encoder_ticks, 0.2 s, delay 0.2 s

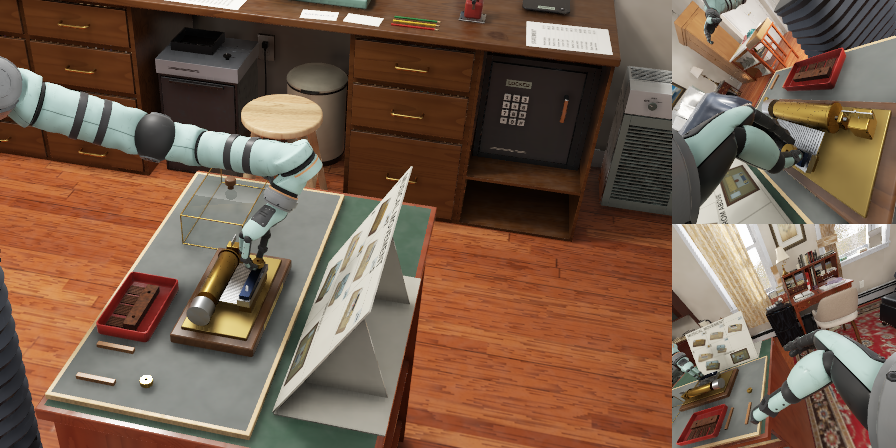R joints 18 71 -14 132 -109 38 -115, 410 -136 1079, -5 91 -41, 99 0 -10, 81, tips 13 -10 103, 18 89 104, 3 90 105. L joints 44 52 -8 49 133 -134 -54, 486 464 899, 0 0 -100, 10 100 0, 12, tips 17 -27 104, 18 -49 105, 3 -53 106. Torso joints 275. Base. Camera 1328 -486 1894, -46 67 -58, 81 59 4
2250,2861,1888,3546,802,2481,740,81,13,-10,103,18,89,104,3,90,105,2552,2641,1961,2602,3565,519,1435,12,17,-27,104,18,-49,105,3,-53,106,275,0,0,2048

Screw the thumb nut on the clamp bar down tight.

2251,2860,1887,3545,804,2481,739,81,13,-10,103,18,89,104,3,90,105,2559,2640,1958,2595,3562,518,1435,11,17,-26,104,18,-50,105,4,-54,106,275,0,0,2048
